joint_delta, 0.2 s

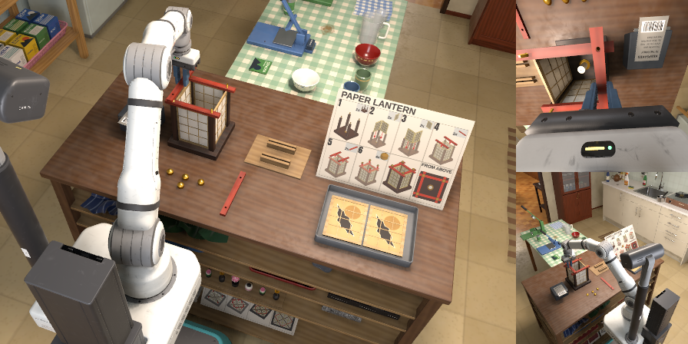R joints -14 36 77 0 67 15, 663 154 227, 0 0 -100, 2 100 0, 17. Torso joints 490. Base. Camera -476 -407 1282, 63 16 -76, 31 -95 6

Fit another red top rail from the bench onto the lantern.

R500503504500492500483 B500500500
